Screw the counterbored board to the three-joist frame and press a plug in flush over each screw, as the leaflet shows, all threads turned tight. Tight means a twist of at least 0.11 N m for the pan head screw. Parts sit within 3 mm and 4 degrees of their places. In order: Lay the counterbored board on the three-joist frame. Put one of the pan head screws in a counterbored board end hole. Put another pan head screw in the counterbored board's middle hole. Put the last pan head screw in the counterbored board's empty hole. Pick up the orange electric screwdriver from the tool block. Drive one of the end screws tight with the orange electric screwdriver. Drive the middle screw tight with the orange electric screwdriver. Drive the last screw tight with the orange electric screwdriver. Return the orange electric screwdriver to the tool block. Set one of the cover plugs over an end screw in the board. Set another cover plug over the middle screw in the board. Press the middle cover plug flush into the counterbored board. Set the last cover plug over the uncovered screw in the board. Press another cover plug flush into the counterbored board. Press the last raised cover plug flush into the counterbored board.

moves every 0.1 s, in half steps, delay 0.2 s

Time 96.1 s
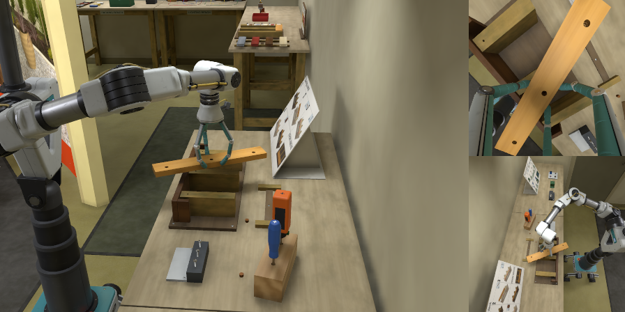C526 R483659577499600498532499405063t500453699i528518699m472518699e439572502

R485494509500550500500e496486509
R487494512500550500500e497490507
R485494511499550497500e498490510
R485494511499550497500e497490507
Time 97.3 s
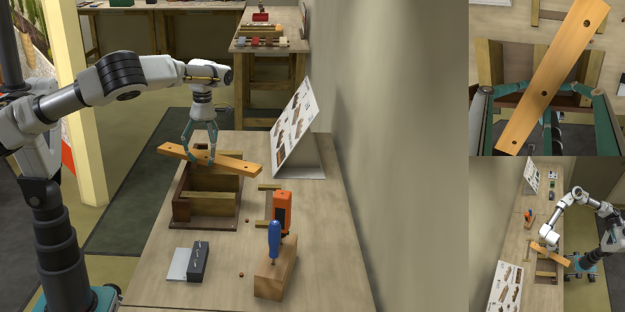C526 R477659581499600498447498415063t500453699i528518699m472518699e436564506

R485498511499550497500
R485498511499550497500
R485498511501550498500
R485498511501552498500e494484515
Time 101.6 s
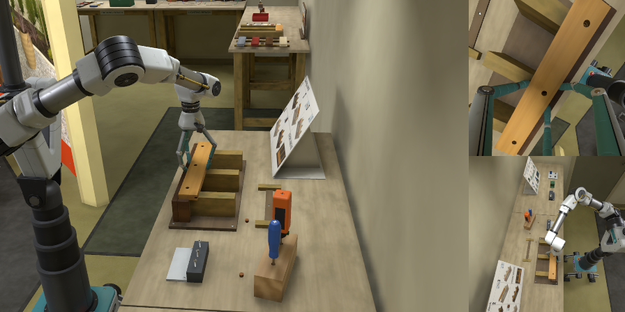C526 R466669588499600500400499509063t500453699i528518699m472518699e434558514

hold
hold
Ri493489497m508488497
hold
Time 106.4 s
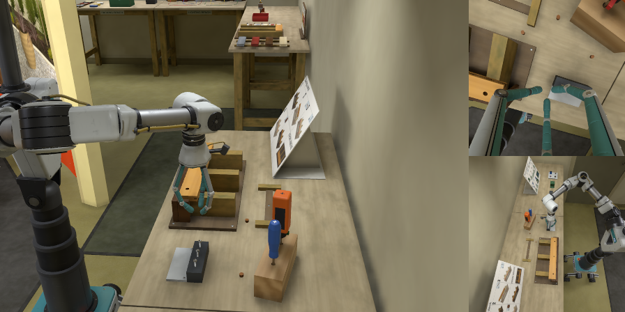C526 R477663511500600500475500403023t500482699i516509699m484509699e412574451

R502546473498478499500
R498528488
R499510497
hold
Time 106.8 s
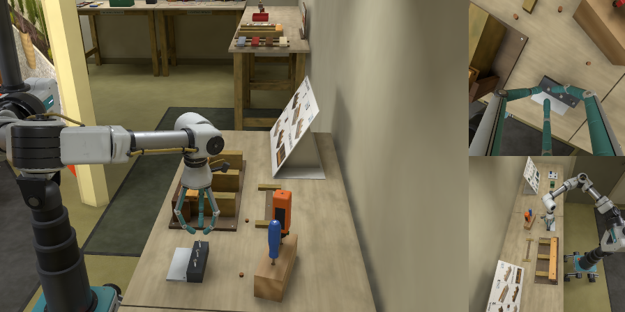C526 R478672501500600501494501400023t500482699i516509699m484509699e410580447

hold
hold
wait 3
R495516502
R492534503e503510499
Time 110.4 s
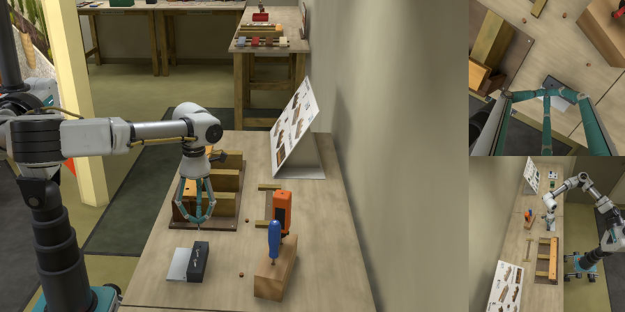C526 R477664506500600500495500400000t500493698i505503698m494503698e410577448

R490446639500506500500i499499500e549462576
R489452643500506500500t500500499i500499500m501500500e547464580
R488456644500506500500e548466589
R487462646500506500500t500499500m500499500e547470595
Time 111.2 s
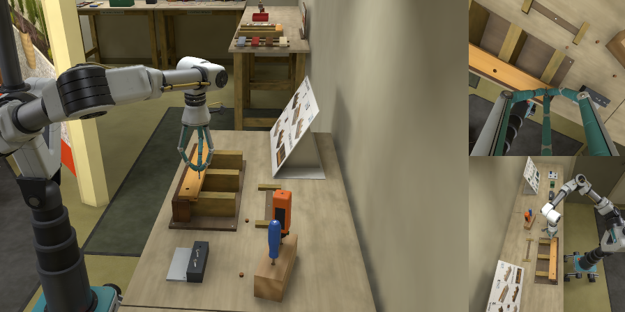C526 R475648551499600499489499401003t500491699i506503699m493503699e426563475

R489482649502506501500t500501500m501500500e532492617
R489486649502506501500i499499500
R488490651500506500500
R489494649501506498500m500499500
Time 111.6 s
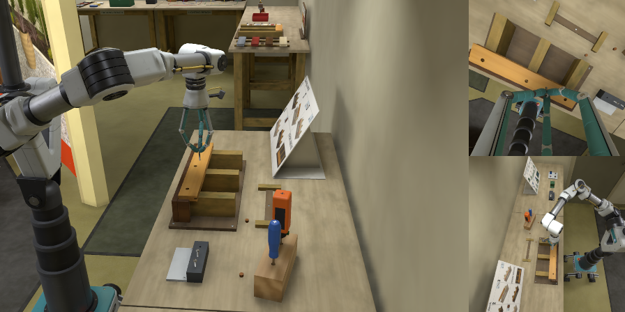C526 R473644575499600500486500401002t500492699i505504699m493504699e432560495

R488498651501506498500i499500500
R489506649501506498500
R487514646501506498500
R488528634t500500499m501500500e498532625
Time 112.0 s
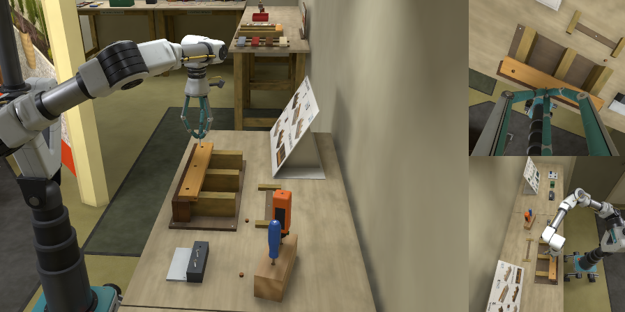C526 R472644599499600500482499402002t500492699i506504699m493504699e436561516

R490538615503504499500
R492544583
R495546554i500499500
R497534529t500501501
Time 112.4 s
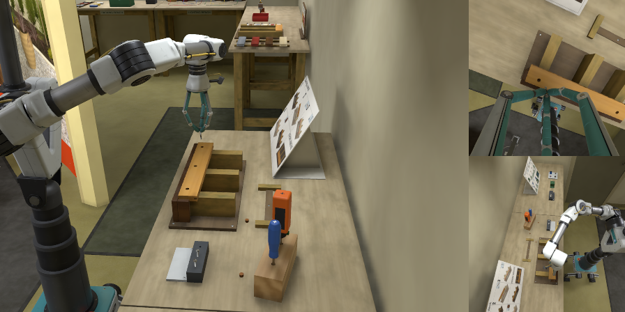C526 R471648620499600500480500402003t500492699i506504699m493504699e436566537

hold
Rt500501500
hold
hold
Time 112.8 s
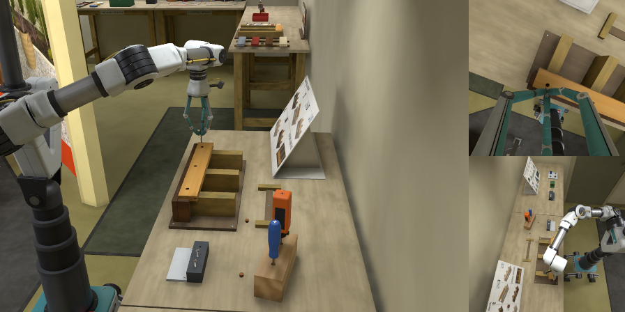C526 R471654625500600500479500402003t500492700i506504700m493504699e436570543

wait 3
R498498499
hold
hold
R498498499
hold
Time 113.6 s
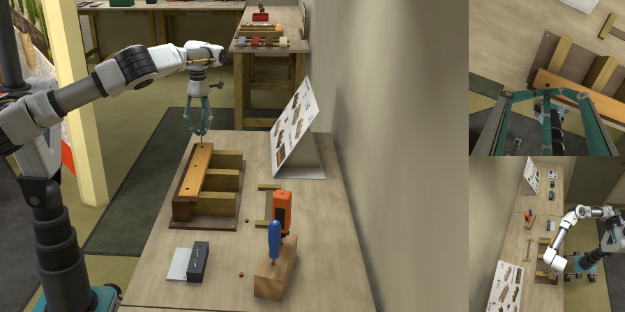C526 R471654625500600501479501402003t500492699i506504700m493504699e436570543

hold
R499510497
R500524494
R500534494
R500534496
R498532499
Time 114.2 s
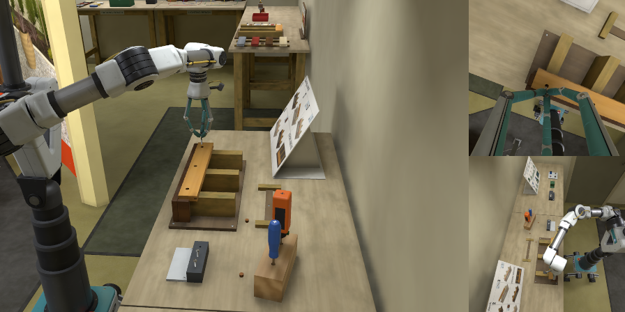C526 R471656625500600501479501402003t500492699i506504700m493504699e437571543

R497530501
R497530503
R497530503498500499500
R497522503
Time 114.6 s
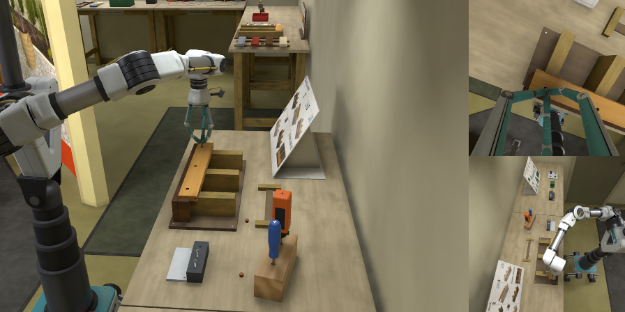C526 R471662624500600501479501402003t500492699i506504700m493504699e438573542

R497512503
Ri499500500
hold
hold
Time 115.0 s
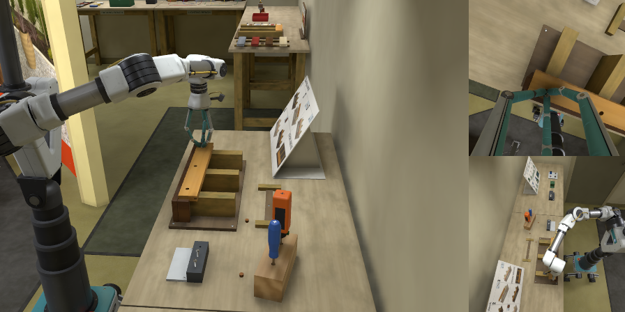C526 R471666624500600500479500402003t500492699i506504700m493504699e438575543

hold
Ri500499500
Rt500499500i501500500m499501500
Rt500498500i502501500m498501500
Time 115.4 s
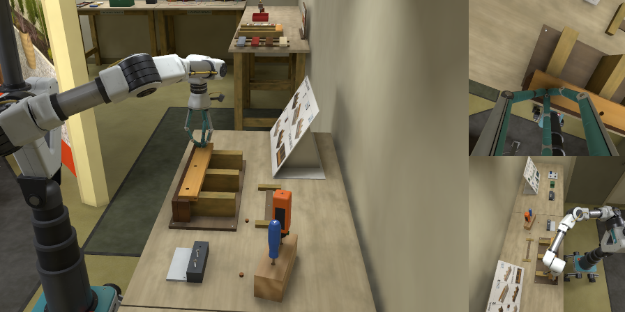C526 R471666624500600500479500402003t500492699i506504700m493504700e438576543

Rt500497500i503502500m497501500
Rt500494500i506504500m495503500
hold
Rm497502500
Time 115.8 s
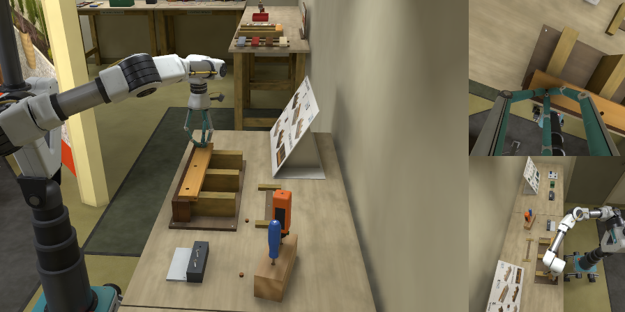C526 R471666624500600500479500402009t500489699i509505700m491505700e438576543

hold
Ri501500500
R498490499t500497500i503501500m497502500
R498476495
R499466480500502500500m498501500
R500462459
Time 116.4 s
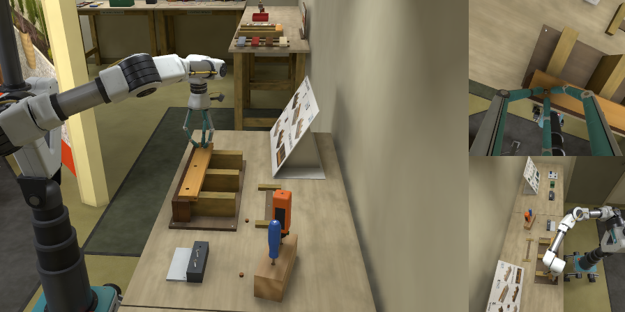C526 R471665624500600500479500402019t500484699i514508700m486508700e438575543

R502466427
R504470396500502500500e504464400
R505478372500504500500e503466382
R503482361e497468371
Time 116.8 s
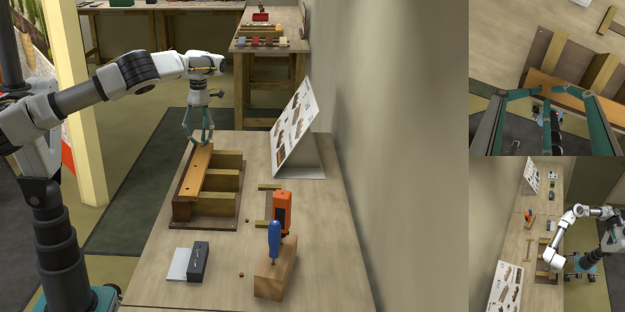C526 R471660619500600500479500402024t500482699i516509700m484509700e438571537

R502488358499504502500e493478370
R503490356499504502500e488484372
R505494357499504502500e483490374
R505498357499504502500
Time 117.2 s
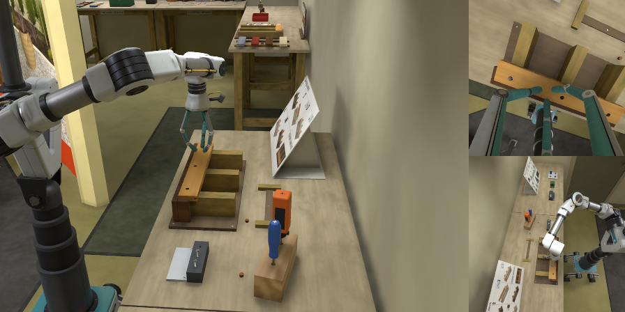C526 R472657597500600500477500403024t500482699i516509700m484509700e438565516

R504500359498504499500
R504502359498506499500
R504504359
R504506359499504502500e459510390
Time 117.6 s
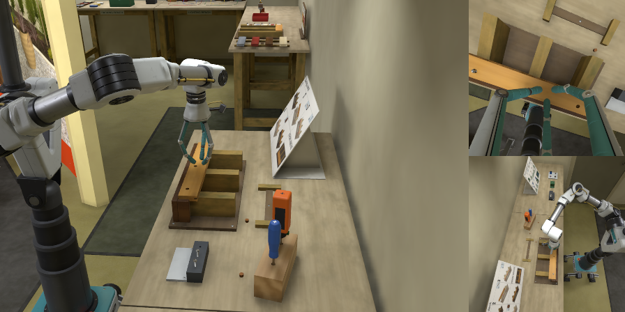C526 R473657573500600501474501403024t500482699i516509700m484509700e434564495

R504510359499504502500
R504512359497506501500
R503514361
R506516360498506499500
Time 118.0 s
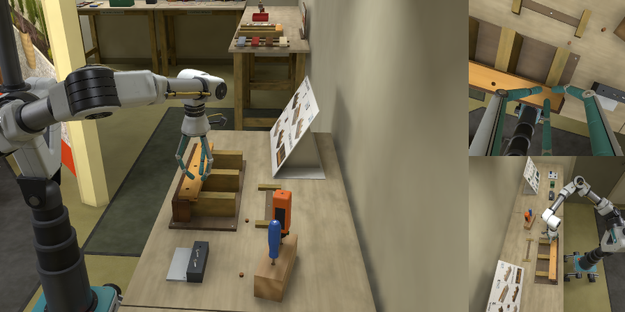C526 R474658549500600501472501404024t500482699i516509700m484509700e427565476

R504520359e442528409
R503522361500504500500
R504528363499504502500e444550416
R504534365499504502500e448560422
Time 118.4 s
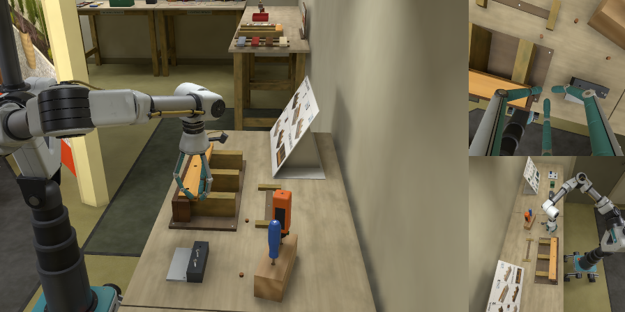C526 R475661526500600500469500405024t500482699i516509700m484509700e418569460

R505544372497504501500e450556432
R504550385498504499500e456548445
R502556412e467538460
R500558442e481540473
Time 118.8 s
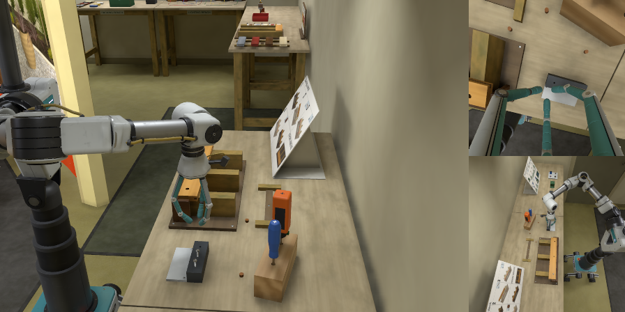C526 R476667503499600501467501406024t500482699i516509700m484509700e409577447

R500558470e492544482
R499554487e502544490
R499542497
hold
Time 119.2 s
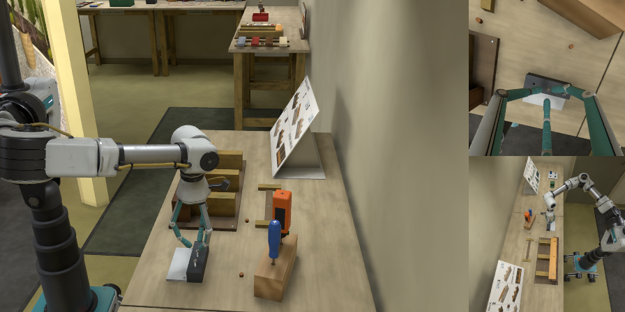C526 R476676491500600500466500406024t500482699i516509700m484509700e405583442

hold
hold
hold
hold
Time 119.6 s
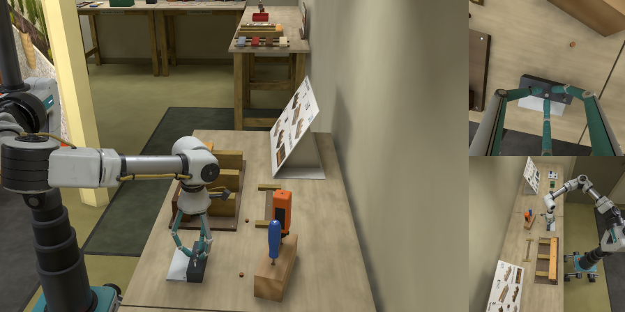C526 R477682490500600500466500406024t500482699i516509700m484509700e405587441

hold
hold
R498496504
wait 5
R497498503
Rt500502500i497498500m503498500
Rt500505500i495497500m505497500
R497498501i495497500
Rt500505500i495497500m505497500
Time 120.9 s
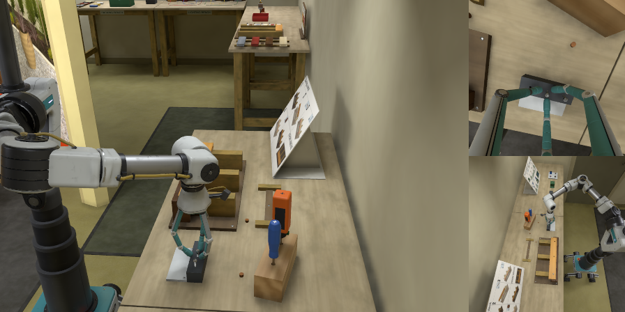C526 R476682490500600500466500406020t500483699i514508700m486508700e406587441

R497498501t500501500i498499499m502499499
Rt500505498i493496497m507496497
R497494503t500502500i499500500m501499500
R497472503t500502500i497499500m502499500
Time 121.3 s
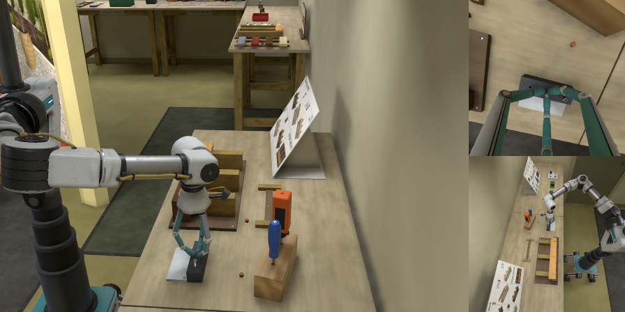C526 R476682490500600500466500406008t500488699i508505699m491505699e405587441

R497448503t500504499i494496498m506497498
R498426506t500506498i492495497m508496497
R498416510m506496498
R496416526i495496498m504497499
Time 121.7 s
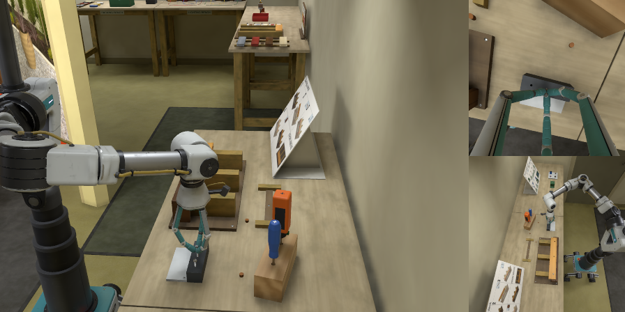C526 R476678490500600500466500406001t500491699i505503698m495503698e405586441

R493418549500498500500t500503499i496497498m503498499
R491424581t500502499i498498499m502499499e526462532
R489430606499496502500t500501500m501499500e536458543
R488440625499494502500i499499500m500499500e545458553
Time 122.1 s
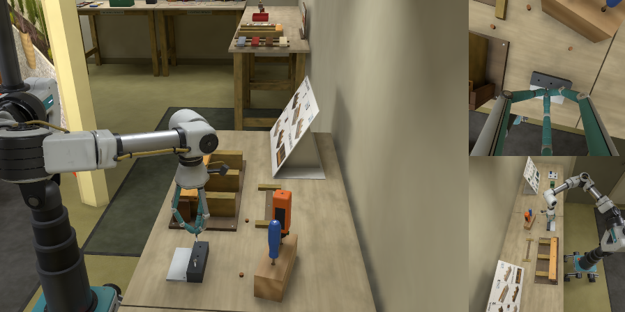C526 R476664495500600500466500406001t500492699i505503698m495503698e404582442

R486450633500494500500t500502499i498498499m502498499e551466560
R485458637500494500500t500502499i499499499m502499499e551468564
R483464640500494500500t500501500m501500500e552470569
R483470642500494500500t500502499i498498499m502499499e553472576
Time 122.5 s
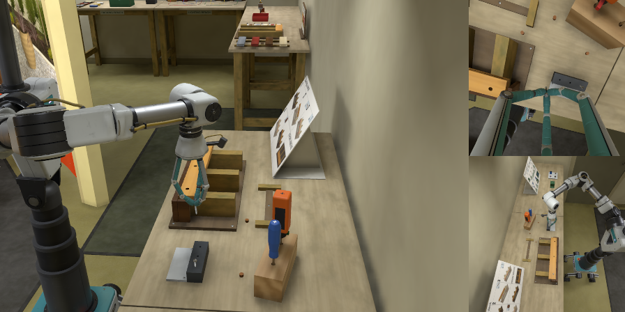C526 R474655515500600500469500405001t500491699i505503699m494503699e412574450

R483476642500494500500t500503499i497498499m502498499e553474582
R484480643500494500500e552478589
R484484643502494501500e551482592
R484488643502494501500i496497499m503498499
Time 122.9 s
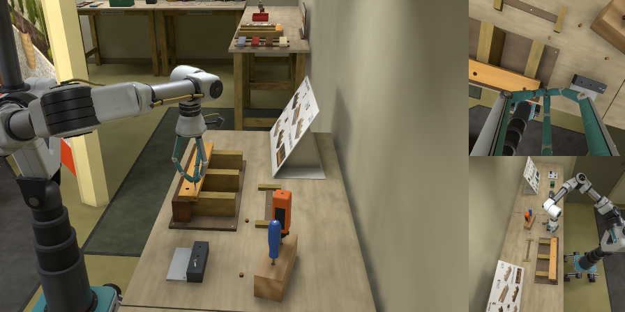C526 R472650537500600499472499404001t500491698i505503698m495503698e421569464

R484492645502494501500i497497499
R482496644501494498500
R483502642501494498500i497498499m502498499
R484508634e532500606
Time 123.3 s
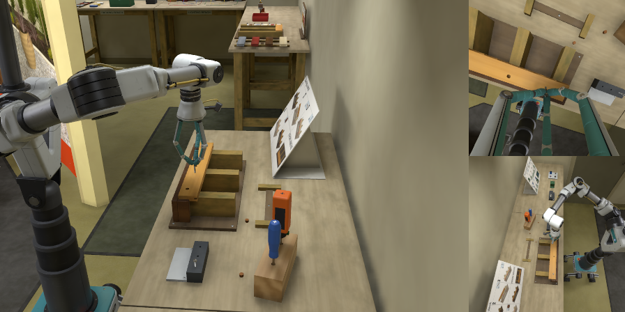C526 R470649561499600500475499403001t500491698i505503699m495503698e430566480

R485518621500496500500
R490524593t500502500i498498499
R491528563m502499499
R494520534503498499500t500501500i499499500m501499500
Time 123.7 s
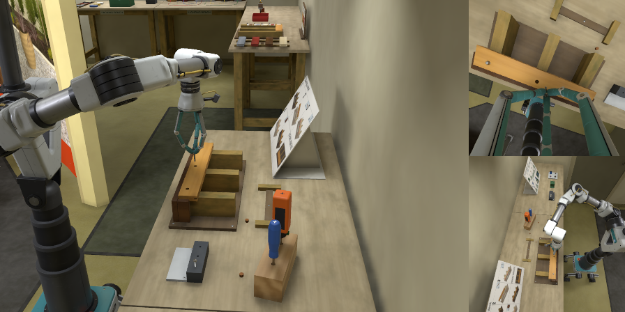C526 R468651582499600499478499402001t500491699i505503699m494503698e436565499

Ri500499500
Rm499500500
Rt500501500i500499500
Rt501500500
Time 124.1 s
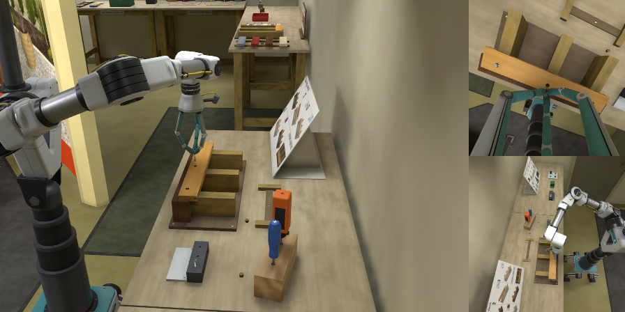C526 R468654588500600500479500402002t500491699i506503699m494503699e438567505

Ri500500499
Rm500501500
Ri499500500
Rt500501500i500501500
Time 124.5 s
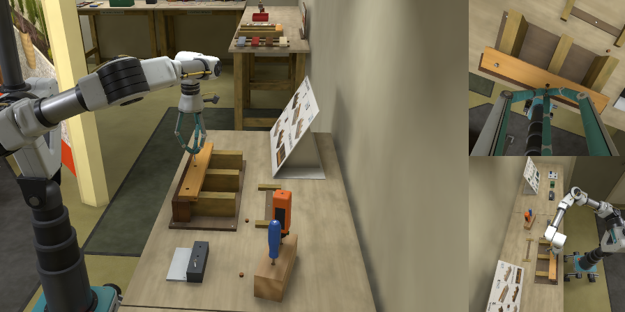C526 R468654588500600500479500402003t500491699i506503699m493503699e438567505

Rt500502499i499499499m502499499
Ri499499499
Rt500501500m501499500
Rt500503499i495497499m504497499
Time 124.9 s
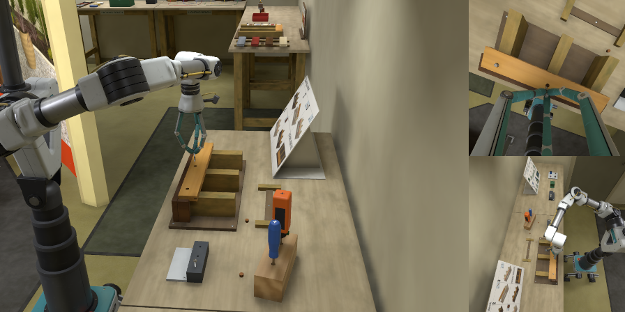C526 R468654588500600500479500402002t500492699i506504698m494504699e438567505

Rt500504498i494496498m506496498
Rt500503499i496498499m504498499
Ri498499499m503499499
Rt500501500i499499500m502499500
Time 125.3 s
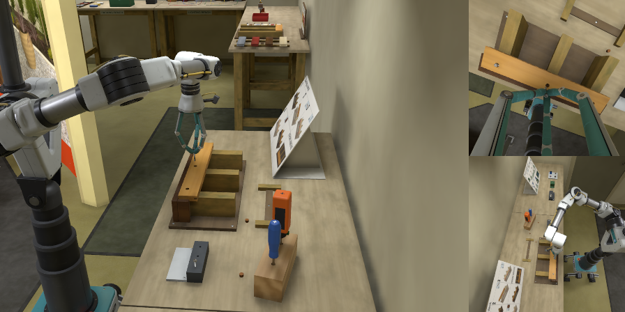C526 R468654588500600500479500402000t500492698i505503698m494503699e438567505

Rm501499500
Ri499499500m500499500
Rt500500501
Ri500499499
